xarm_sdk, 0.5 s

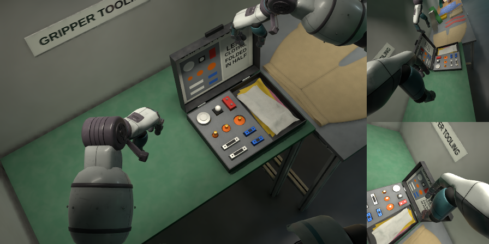R 789 88 419, -1 -21 -98, 63 76 -17, 40, tips 21 28 153, 30 88 154, 6 89 154. L 510 506 443, 0 0 -100, -74 67 0, 60, tips 22 -18 153, 30 -98 155, 6 -98 155. Base. Camera -41 510 1490, 48 -10 -87, -27 -96 -4
right.set_servo_cartesian([788.8, 88.0, 419.1, -170.3, 7.0, 141.3])
right.set_gripper_position(289)
right.move_thumb(21.2, 27.7, 153.3)
right.move_index(30.1, 88.3, 154.4)
right.move_middle(5.7, 88.7, 154.4)
left.set_servo_cartesian([510.2, 506.2, 443.2, 179.8, 0.0, -132.4])
left.set_gripper_position(428)
left.move_thumb(21.6, -17.8, 152.9)
left.move_index(30.0, -97.8, 154.6)
left.move_middle(5.6, -98.4, 154.6)
base.move(0.0, 0.0, 0.0)

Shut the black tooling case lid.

right.set_servo_cartesian([843.5, 124.3, 426.7, -174.0, 3.0, 124.0])
right.move_thumb(21.4, 27.6, 153.2)
right.move_index(30.0, 88.4, 154.4)
left.set_servo_cartesian([510.1, 506.2, 443.6, 179.9, -0.1, -132.4])
left.set_gripper_position(427)
left.move_thumb(21.6, -18.4, 152.9)
left.move_index(29.9, -98.0, 154.7)
